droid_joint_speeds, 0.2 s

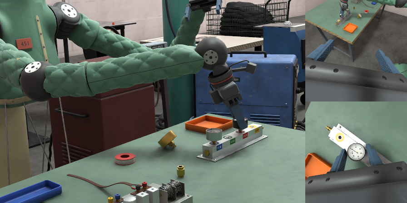R joints 76 17 -59 50 -113 80 -13, 1112 -123 915, 29 24 -93, 64 -77 0, 50. L joints 42 47 -3 112 99 -87 144, 730 346 1168, 36 -79 -49, -93 -29 -21, 110. Torso joints 595. Camera 1709 -1352 1316, -57 79 -24, 82 58 -4

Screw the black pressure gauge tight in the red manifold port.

[0.09, -0.12, 0.06, -0.45, 0.48, 0.18, -1.72, 0.55, 0.00, 0.00, 0.00, 0.00, 0.00, 0.00, 0.00, 0.00, 0.000]
